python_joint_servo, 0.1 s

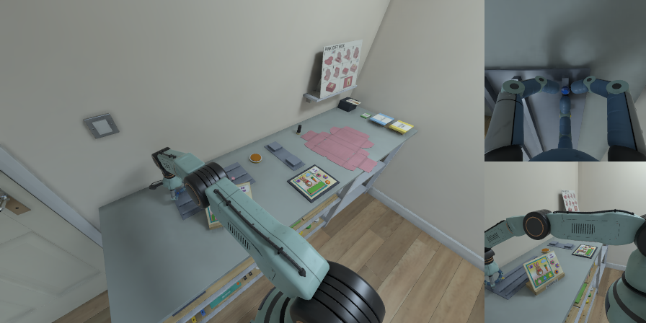R joints -10 76 34 -1 63 41, 691 122 16, 3 0 -100, 86 -51 3, 20, tips 0 -18 132, 16 9 133, -16 9 133. Torso joints 312. Base. Camera 38 164 769, 60 -41 -68, -56 -83 0
arm.servo_j([-0.171, 1.332, 0.591, -0.018, 1.100, 0.709])
arm.gripper.move(0.020)
arm.move_thumb(0.000, -0.018, 0.132)
arm.move_index(0.016, 0.009, 0.133)
arm.move_middle(-0.016, 0.009, 0.133)
torso.move(0.312)
base.move(0.000, 0.000, 0.000)

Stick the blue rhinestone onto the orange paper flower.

arm.gripper.move(0.012)
arm.move_thumb(0.000, -0.015, 0.132)
arm.move_index(0.013, 0.007, 0.133)
arm.move_middle(-0.012, 0.006, 0.133)
